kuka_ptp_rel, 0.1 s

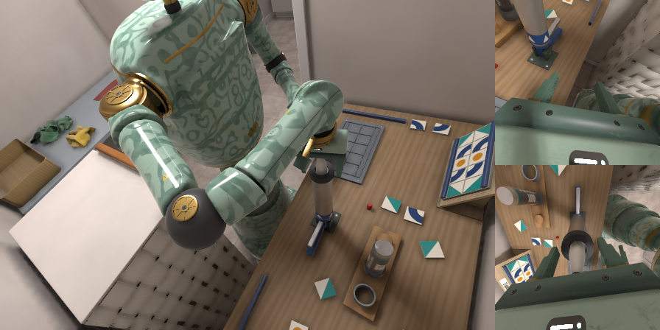R joints 87 33 -87 110 -133 113 120, 413 -113 323, 0 -1 -100, -98 -18 0, 72. L joints 2 28 -44 118 64 -63 159, 273 1 140, 13 -75 -65, -99 -17 0, 68. Torso joints 418. Base. Camera 546 -448 843, -48 43 -77, 85 46 -27

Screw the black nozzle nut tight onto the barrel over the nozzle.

R: PTP_REL {A1 1.26, A2 0.03, A3 -1.54, A4 -0.12, A5 1.75, A6 -1.77, A7 -10.40}
